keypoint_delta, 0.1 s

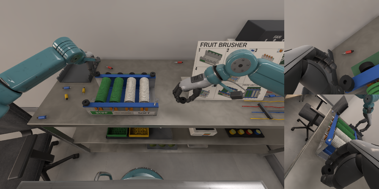R 179 386 279, 0 100 0, -98 0 22, 22, tips 16 27 124, 24 64 125, 7 64 125. L -267 386 483, -2 99 11, 19 11 -97, 43, tips 12 -14 124, 24 -72 126, 6 -72 125. Base. Head 0 52. Camera 1358, 0 78 62, 100 0 0

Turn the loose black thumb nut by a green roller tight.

R500500501486500502515500496t501512497i499496499m500493498 L511499515498500509502502491t501490499i500500500m500500500 B500500500
